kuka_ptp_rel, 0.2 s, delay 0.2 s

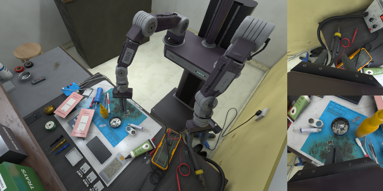R joints 2 62 84 42 22 -81, 568 -139 36, 28 25 -93, 66 -75 0, 6. L joints 5 38 112 -48 23 95, 474 299 130, 21 31 -93, 83 -56 0, 56. Torso joints 649. Camera 805 249 837, -41 -38 -83, -70 72 2

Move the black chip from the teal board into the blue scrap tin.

R: PTP_REL {A1 -1.09, A2 -1.75, A3 -1.04, A4 -4.67, A5 1.41, A6 6.96}
R: GRIP(7.7)
